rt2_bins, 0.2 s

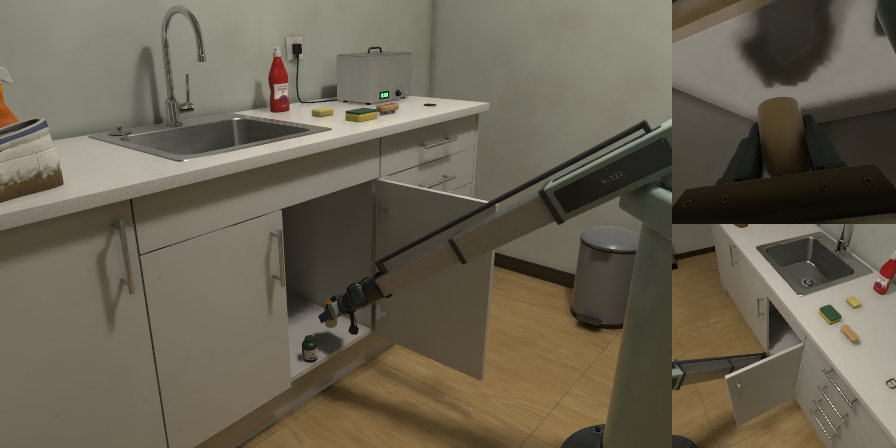R 847 -580 91, 45 -62 -65, 81 59 0, 46. Camera 859 1131 1051, -2 -94 -34, -100 3 -2

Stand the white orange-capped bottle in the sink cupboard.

0 134 119 103 128 128 128 171
